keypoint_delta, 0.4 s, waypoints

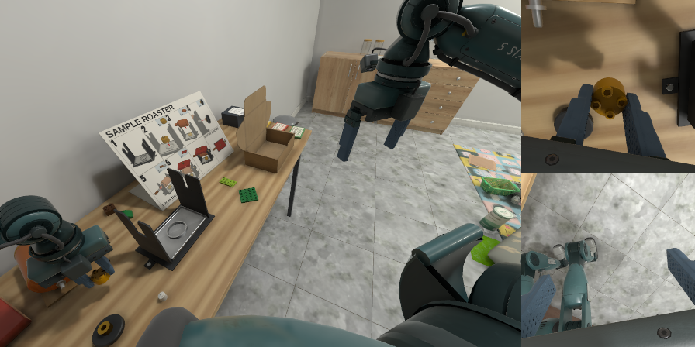R 213 216 333, 0 100 0, 93 0 37, 110. L -367 469 194, -1 100 0, 73 0 68, 31. Base. Camera 548, 0 65 76, 100 0 0

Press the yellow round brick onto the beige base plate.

R500500500 L477490498477500479523500519 B500500500
